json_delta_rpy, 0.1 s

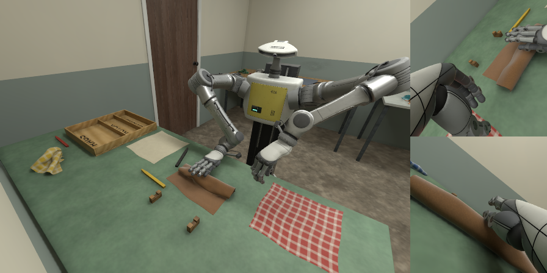R 698 -36 813, 60 -2 -80, 80 -2 60, 39, tips 31 105 101, 28 154 105, 5 166 110, -19 156 106. L 664 198 944, 0 0 -100, -89 45 0, 32, tips 15 -27 134, 25 -75 135, 6 -75 136, -11 -75 132. Base. Camera 1235 318 1410, -72 -49 -50, -58 82 3

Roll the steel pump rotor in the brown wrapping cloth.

{"right": {"position": {"x": 0.9, "y": 0.2, "z": -1.3}, "grip": 0.39}}
